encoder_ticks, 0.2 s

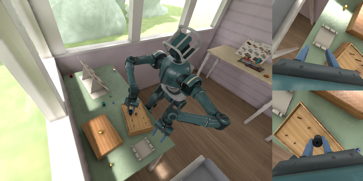R joints 99 2 -104 73 -82 68 24, 511 80 124, 14 15 -98, 72 -69 0, 29. L joints 89 75 -85 115 -108 81 58, 468 370 159, 37 11 -92, 30 -95 1, 56. Torso joints 377. Base. Camera 833 576 949, -41 -58 -70, -85 52 8
3180,2070,859,2883,1119,2827,2322,29,3055,2905,1085,3357,824,2969,2712,56,377,0,0,2048

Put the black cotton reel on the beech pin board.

3167,2067,851,2881,1108,2814,2324,1,3055,2904,1085,3357,824,2969,2712,56,377,0,0,2048
